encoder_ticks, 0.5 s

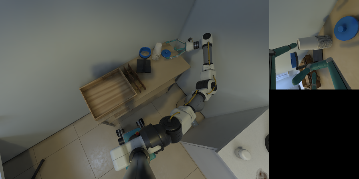R joints 54 71 -25 55 123 -88 136, 616 -591 956, 52 69 -51, -66 -6 -75, 115, tips 0 -72 199, -38 -22 122, -66 38 200. Torso joints 278. Base. Camera 113 -35 1777, 33 -14 -93, -41 -91 -1
2667,2861,1768,2669,3443,1045,3590,115,0,-72,199,-38,-22,122,-66,38,200,278,0,0,2048

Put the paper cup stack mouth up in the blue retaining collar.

2445,2861,1809,2624,3672,1205,3769,115,0,-73,199,-38,-21,123,-66,39,200,278,0,0,2048
